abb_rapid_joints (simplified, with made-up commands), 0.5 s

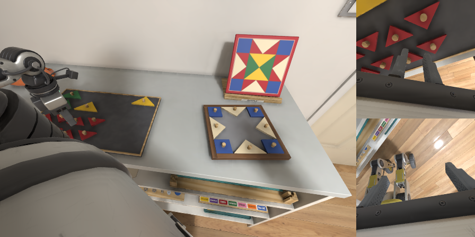R joints -7 106 32 133 -61 96 -130, 274 -297 1059, 0 0 -100, 0 -100 0, 110. L joints 95 132 -102 114 -96 84 -23, 131 561 875, 0 0 -100, -9 -100 0, 29. Torso joints 381. Base. Head 39 47. Camera 101 50 1253, 53 43 -74, 63 -78 0
T_ROB_R: MoveAbsJ [-6.9,106.4,32.5,132.9,-60.8,96.3,-129.6], v10, fine, tool0;
T_ROB_R: g_MoveTo 110.0;
T_ROB_L: MoveAbsJ [95.2,132.5,-101.6,114.1,-96.4,84.4,-22.8], v10, fine, tool0;
T_ROB_L: g_MoveTo 29.5;
Set_torso [381.3];
Set_base [0.0,0.0,0.0];
Set_head [39.0,47.4];

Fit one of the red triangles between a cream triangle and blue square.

T_ROB_L: MoveAbsJ [95.2,134.6,-100.1,88.7,-93.8,83.7,-52.1], v300, fine, tool0;
Set_base [-0.2,0.0,0.0];
Set_head [38.9,47.4];
